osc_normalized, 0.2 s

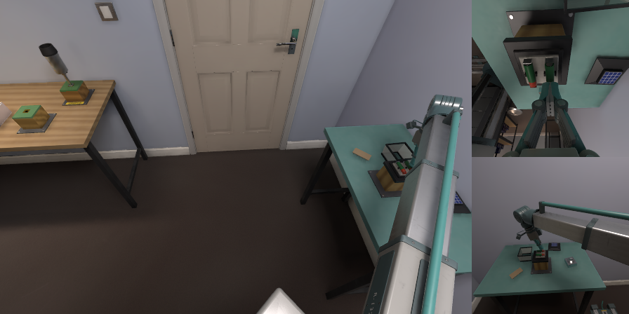R 858 120 148, -21 -24 -95, 77 -64 -1, 0. Base. Camera 7 225 834, 43 45 -78, 72 -69 0

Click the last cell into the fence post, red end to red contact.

[0.000, 0.000, -0.012, 0.000, 0.000, 0.000, 1.00, 0.000, 0.000, 0.000]
